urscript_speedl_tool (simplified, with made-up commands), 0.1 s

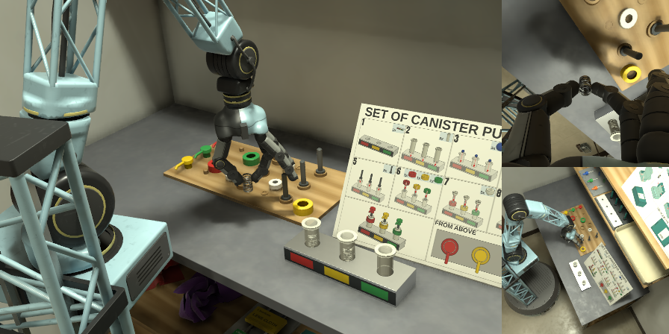R -74 659 1179, 1 100 0, 99 -1 17, 17, tips 0 -21 175, 30 106 171, 0 18 177, -30 99 175. Camera 1637, -5 48 88, 100 10 0

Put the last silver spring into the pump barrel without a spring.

speedl(in_tool([-0.206, 0.116, -0.021, 0.00, 0.00, 0.00]), a=5)
rq_move(252)
set_thumb([0.000, 0.000, 0.000])
set_index([0.000, 0.000, 0.000])
set_middle([0.000, 0.000, 0.000])
set_ring([0.000, 0.000, 0.000])
